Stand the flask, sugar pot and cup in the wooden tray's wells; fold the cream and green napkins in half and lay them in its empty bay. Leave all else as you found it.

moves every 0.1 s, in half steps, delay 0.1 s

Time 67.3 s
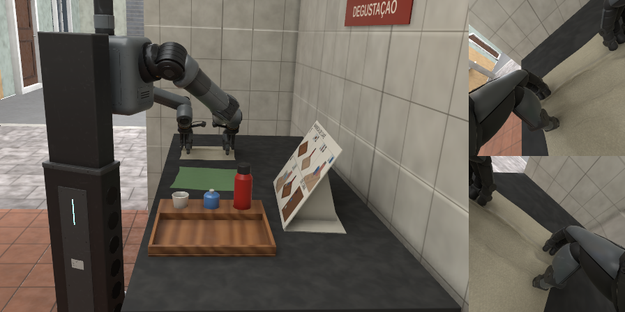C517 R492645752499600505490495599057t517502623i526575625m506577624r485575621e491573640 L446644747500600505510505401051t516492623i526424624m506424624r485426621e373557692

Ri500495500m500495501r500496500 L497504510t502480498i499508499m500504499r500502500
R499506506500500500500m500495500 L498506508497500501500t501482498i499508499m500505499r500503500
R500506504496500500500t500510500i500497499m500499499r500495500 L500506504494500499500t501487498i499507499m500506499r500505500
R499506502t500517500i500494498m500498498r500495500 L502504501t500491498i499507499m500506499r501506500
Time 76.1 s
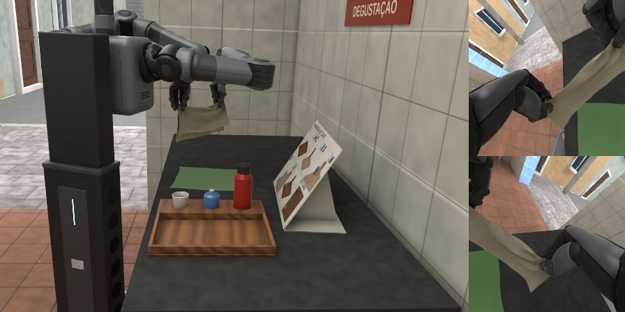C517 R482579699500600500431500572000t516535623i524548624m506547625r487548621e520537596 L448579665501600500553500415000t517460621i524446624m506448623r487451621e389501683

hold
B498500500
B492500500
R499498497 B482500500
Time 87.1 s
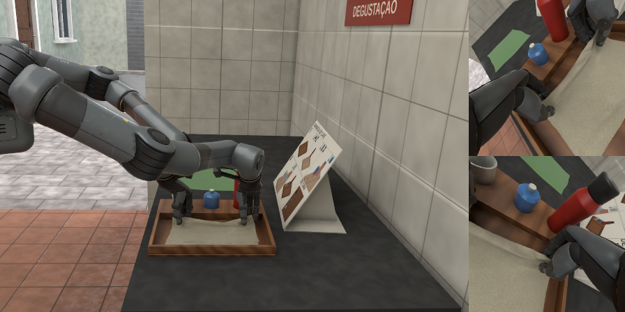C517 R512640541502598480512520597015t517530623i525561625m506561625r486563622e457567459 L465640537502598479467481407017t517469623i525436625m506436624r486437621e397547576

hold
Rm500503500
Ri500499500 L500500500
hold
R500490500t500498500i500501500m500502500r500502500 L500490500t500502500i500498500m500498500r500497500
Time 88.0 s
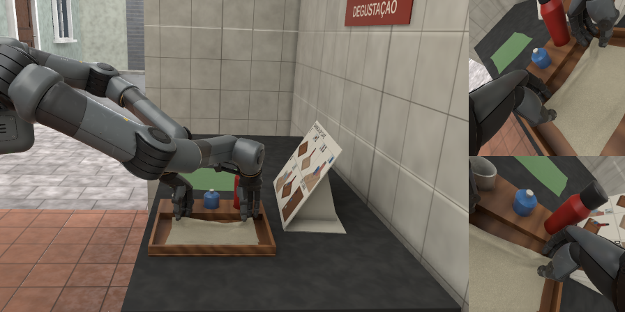C517 R512634541502598481512519598029t516524624i526569625m506569625r485570621e458566457 L465634538502598481467483407029t517476624i526430625m506431625r485429621e397543577

R499436493529500504500t500493500i501507500m500507500r499507500 L502424496528502503500t500508500i501493500m500493500r499493500
R501424494525502504500t500489500i501511500m500511500r499510500e507486447 L503414506523504503500t500511500i501489500m500489500r499489500
R501410498514502503500t500484500i501515500m500515500r499513500 L508406523512506502500t500516500i501484500m500484500r499486500
R499402502504500500500t500482500i502517500m500517500r499515500 L515414549504510502500t500518500i502483500m500482500r499484500
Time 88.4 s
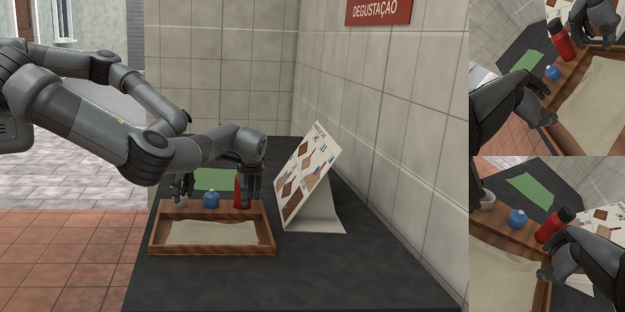C517 R512621541500600498512502599046t516516624i526578625m506578625r485578621e459564446 L465618538501600499466499406046t517485624i526422625m506422625r485421621e401533574

R498402504t500486500i501513500m500514500r499514499 L523434573500514500500t500514500i501487500m500487500r499487500e472466549
R499400502 L525456577500514500500e470480545
R500402500 L523470564500512500500m500497500e476482533
R501414498 L517482541500510500500
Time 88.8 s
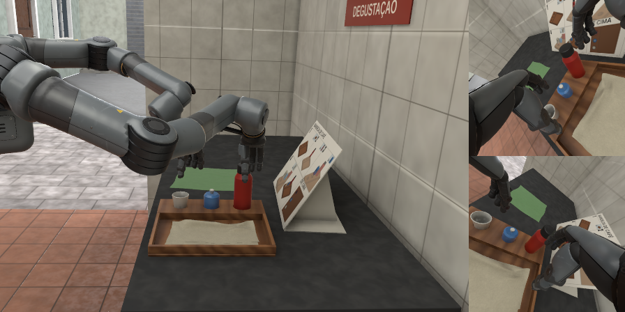C517 R512599541501600500512500599082t516497624i528596625m506596625r483595621e462557442 L470603551501600500458501409082t517503624i528404625m506404625r483404621e396524583

R501432498 L507492517
R500456500
R500480500
hold
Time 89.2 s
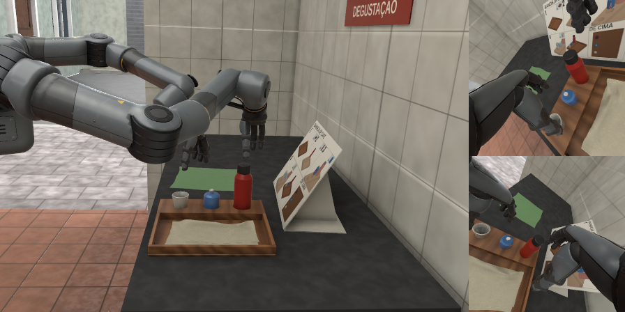C517 R512583541500600501512499599084t516497624i528596625m506597625r483597621e465551442 L472600557501600500454500411084t517504624i528403625m506403625r483403621e393523586

hold
hold
hold
hold
L499498497
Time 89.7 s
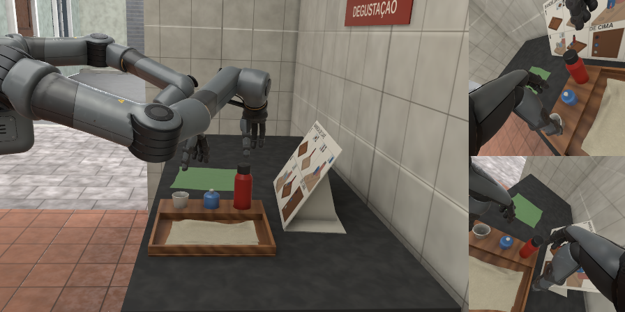C517 R512583541500600500512500599084t516497624i528596625m506597625r483597621e465551442 L472601557501600500454501411084t517504624i528403625m506403625r483403621e394523586

hold
hold
hold
L500500500 B502500503
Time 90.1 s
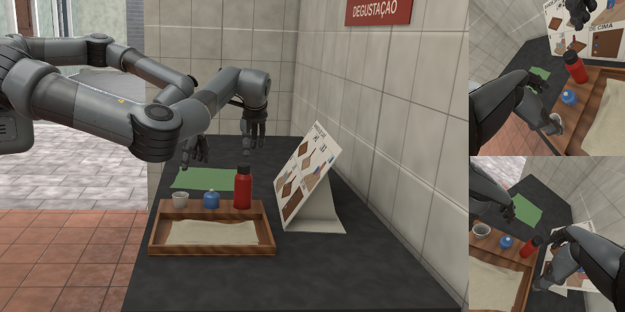C517 R512584541500600500512500599084t516497624i528596625m506597625r483597621e465551442 L472600556501600500454501411084t517504624i528403625m506403625r483403621e394523586

B509500513
B519500529
R503502508 L503504508 B529501544
R504506514 B538502556
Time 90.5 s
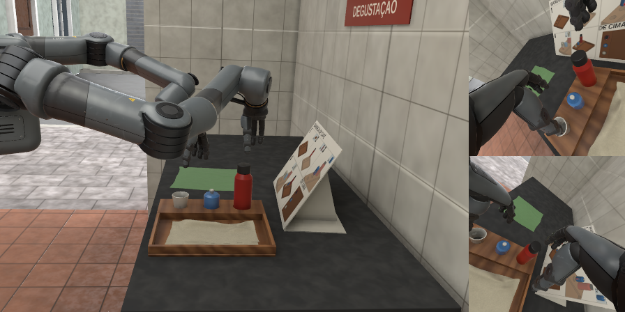C517 R513583556500600501505499600084t516497624i528596625m506597625r483597621e473551455 L472600568501600501461501408084t517504624i528403625m506403625r483403621e392523593

B544503564
R498502508 L499502506 B548503569
B550503571
R496496498500498500500 B550503571
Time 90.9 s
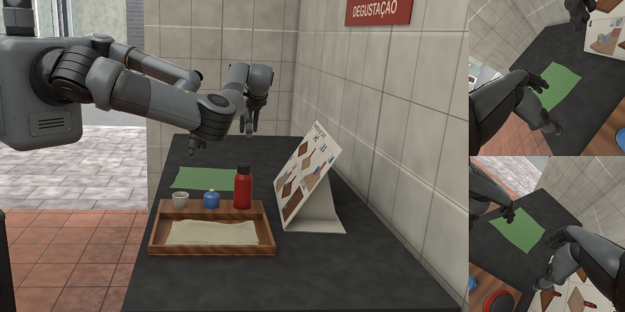C517 R512584597500600500487500599084t516497624i528596625m506597625r483597621e488551484 L469601602500600500478501403084t517504624i528403625m506403625r483403621e386523608

L497500501500498500500 B547503569
L497500501 B544503563
B538502553
B529502541
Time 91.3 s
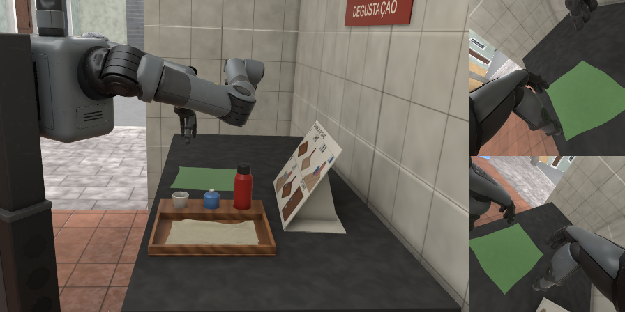C517 R501584641500600500466500594084t516497624i528596625m506597625r483597621e501551527 L458601637500600500499500400084t517504624i528403625m506403625r483403621e376523627

R500496491 L502496492 B519501527
B509501512
R504496488502502501500
L502496492
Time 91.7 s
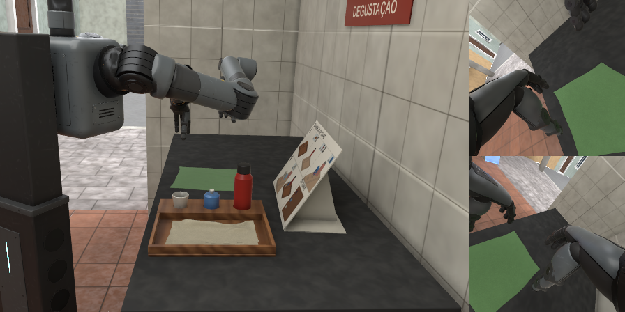C517 R495584656500600500460500592084t516497624i528596625m506597625r483597621e504551546 L453601649500600500506500400084t517504624i528403625m506403625r483403621e370523634

R500498496 L502498496500502500500
L499500502
hold
hold
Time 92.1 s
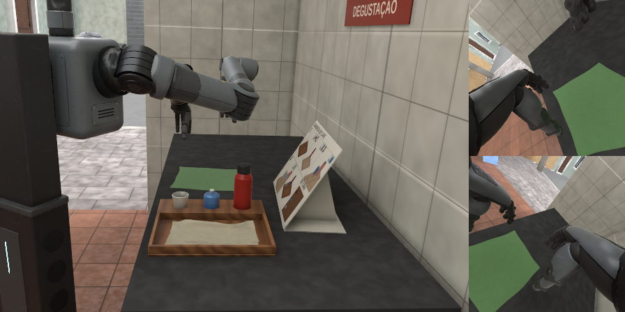C517 R496584654499600500461499592084t516497624i528596625m506597625r483597621e504551545 L453600648500600500504500400084t517504624i528403625m506403625r483403621e371523634

hold
R501498498
hold
B500500500
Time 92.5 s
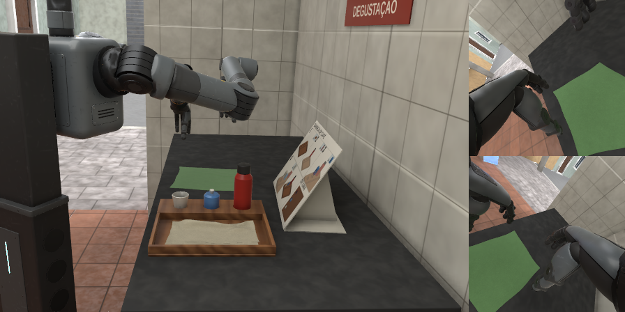C517 R496583655499600500461499592084t516497624i528596625m506597625r483597621e504551546 L453600648500600500505500400084t517504624i528403625m506403625r483403621e371523634

R502518501500506500500 L499516506500502500500
R504544500500514500500 L499536515500504500500
R506570501500522500500 L500558522500506500500
R510588503500528500500 L499574529500506500500
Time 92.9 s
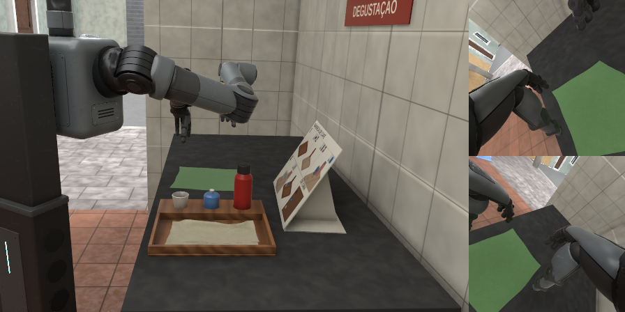C517 R496590655499600500467499595084t516497624i528596625m506597625r483597621e503553544 L453606650500600500503500400084t517504624i528403625m506403625r483403621e371525634

R510598503500528500500 L497574528500506500500
R510600503500528500500 L496564525500506500500
R508592502501528498500 L498546517501504498500
R509582500501526498500 L499530511501502498500
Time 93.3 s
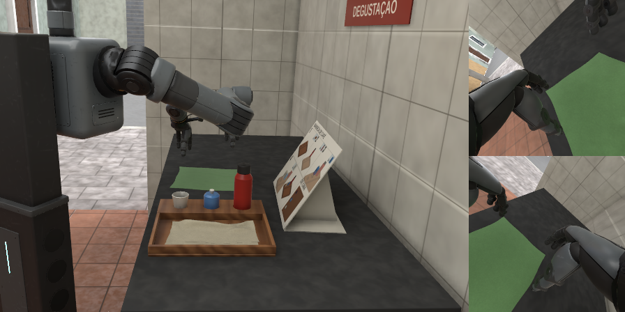C517 R499613656499600500491500600084t516497624i528596625m506597625r483597621e500564542 L453621656500600500498500400084t517504624i528403625m506403625r483403621e372534633

R506564501500520500500 L500516504
R504542500500512500500 L501508503
R502522501501506498500 L499504502
R500514500500504500500
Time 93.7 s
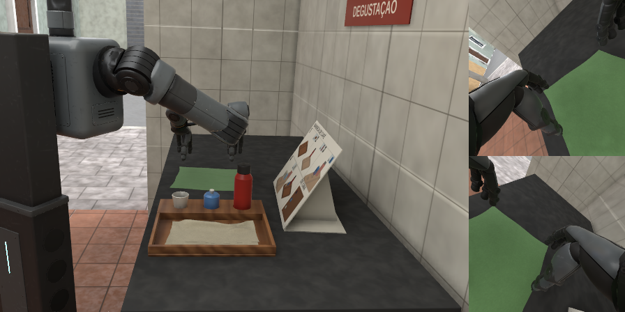C517 R500623656499600500501500600084t516497624i528596625m506597625r483597621e497569542 L453624657500600500498500400084t517504624i528403625m506403625r483403621e372535633

hold
hold
hold
R501522498498500499500 L500522500497500501500
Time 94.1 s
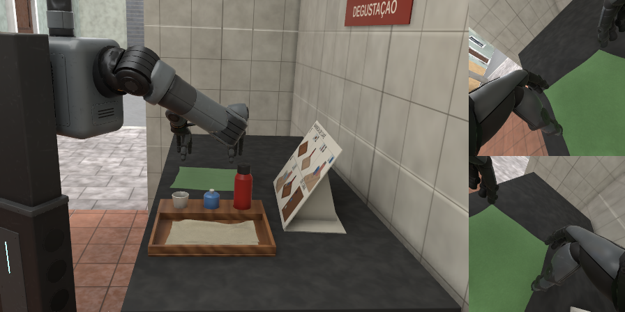C517 R500624656499600500502500600084t516497624i528596625m506597625r483597621e496569542 L453624657500600500498500400084t517504624i528403625m506403625r483403621e372535633

R501548498496500498500 L500546500
R500566500496500500500 L498566499496500500500
R500570500 L501570498
R500558500498500499500 L498558499498500499500
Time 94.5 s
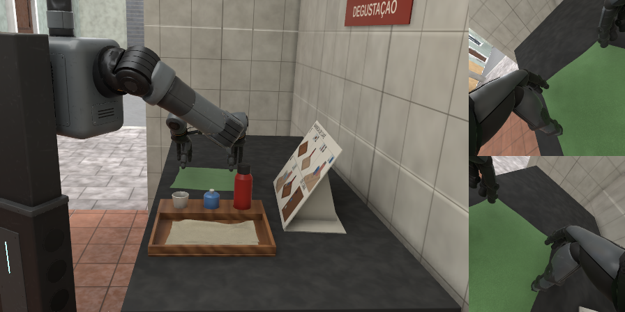C517 R500637655499600498502502600084t516497624i528596625m506597625r483597621e493573544 L453637657500600497498497400084t517504624i528403625m506403625r483403621e375543630

R500540500 L498538499
R500524500 L500526500
R499520497 L499522497
R498514499 L501512498
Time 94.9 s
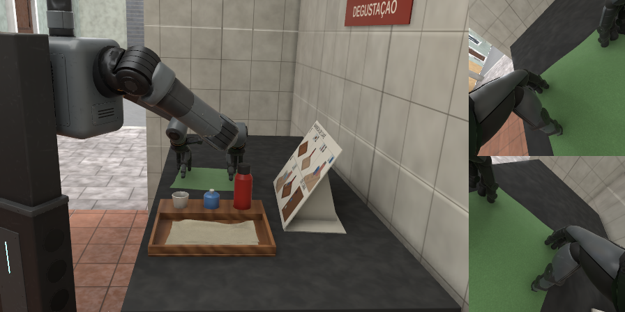C517 R500643655499600497502503600084t516497624i528596625m506597625r483597621e491574546 L453643657500600497498497400084t517504624i528403625m506403625r483403621e376547629

hold
hold
R499502497i500498500m500498500r500498500 L501502498t500498500i500501500m500503500r500502500
R500502496i500499500m500499500r500495500 L500502496i500499500m500501500r500504500
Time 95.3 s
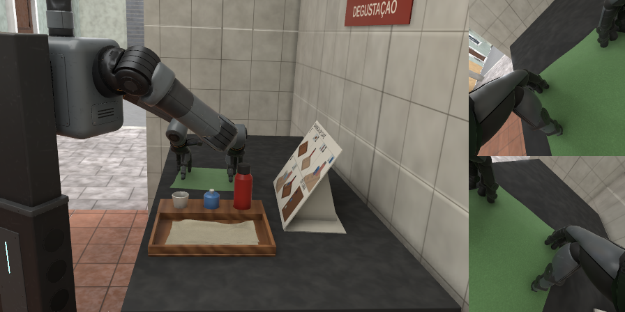C517 R500644655500600498502502600083t516497624i528596625m506597625r483597621e490575546 L453644656500600497498497400084t517503624i528404625m506403625r483404621e376548628

R499502493t501505501i500497500m500498500 L499502493t500493501i500503500m500502500r500504500
R500502491t500503500i500497500m500495500r500495500 L499502493t500496500m500505500r500503500
R500502491t500507499i500496499r500496500 L500502491r500504500
R500502491t500508499i500496500m500492500r501494500 L500502491t500498499i500505499m500508500r500505500
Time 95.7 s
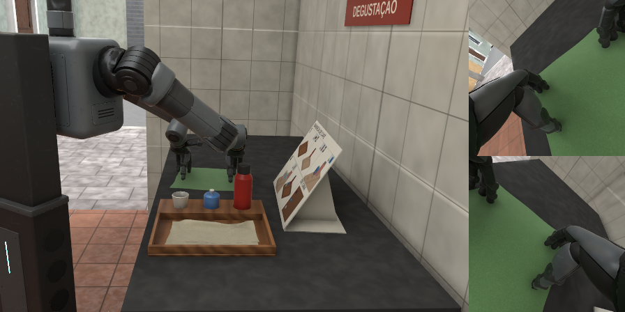C517 R500644654500600498502502600076t517501624i528592625m506596624r484590620e491575544 L453644655500600498498498400076t517498624i528406625m506403624r483408621e376548628

R499502493t500503499i500496500m500494500 L500502491t500497499i500503499m500506500
R501502494502500501500t500504500i499494500m500493500r500495500 L501502494500500500500t500496500i500505500m500508501r500505500
R502504496508500502500t500504500 L499502497509500500500t500495500i499506500m500506500r500505500
R501504498513500500500t500505500i500495500m500492500r500496500 L500504500515500501500t500494500m500508500r500505500
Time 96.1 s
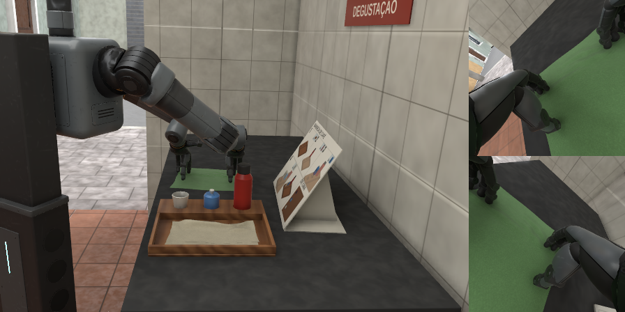C517 R500645653499600500502500600065t517507624i527586625m506591624r484585620e491576542 L452644654500600500498500400067t517494624i527412625m506409625r484414621e377547628

R501502503512500499500t500504500i500496500m500495500 L502502501511500501500i500505500m500505500r500504500
R502504505t500499500i500495500m500495500r500495500 L500502504504500500500t500495500i500505500m500505500r500505500
R500506509i500496500m500495500 L500504509t500494500i500505500m500505500
R500506509i500495500r500495500 L499504511i500505500m500505500r500505500
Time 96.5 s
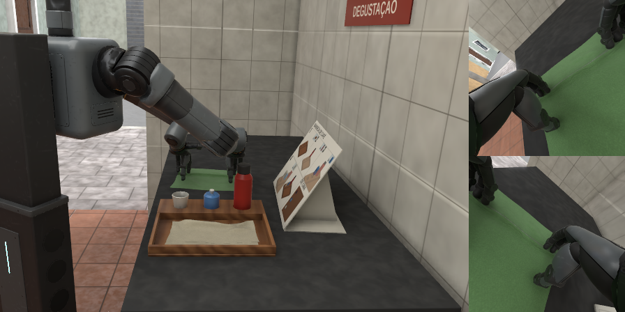C517 R500644653500600505502495600060t517507624i527581625m506585624r484581621e491577540 L453644654500600505497505400059t516492623i527418625m506415624r484419621e378547627

R500506509m500495500 L499504511i500505500m500505500
R501506507i500495500m500495500r500496500 L500504509t500492500i500505500m500505500r500505500
R501506507502500501500m500495500 L500504509t500494500i500504500m500505500
R501506507t500503500i500495500m500495500r500496500 L500504509t501492500i500505500m500505500r500504500
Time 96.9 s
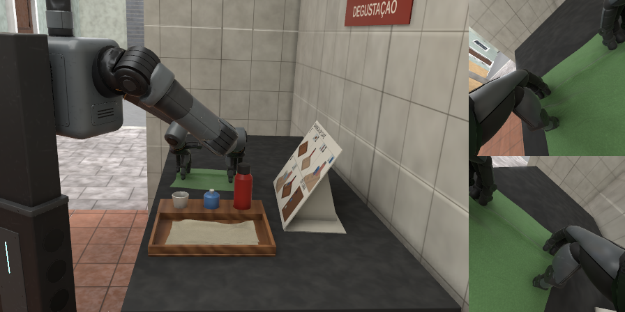C517 R500644654499600505502495600058t517502623i526575625m506579624r485576621e490577542 L453644656500600505497505400049t516489623i526424625m506422624r485425621e378547627

R500506509t500503500 L500506509t501494500m500505500r500503500
R500506509i500495500m500495500r500496500 L500506509t501492500i500505500m500505500r500505500
R501506507498500499500m500496500r500496500 L501506507497500501500t501488500m500505500
R500508504496500500500i500495500m500496500r500496500e503492511 L500508504493500501500t500487500i500505500m500505500r500505500
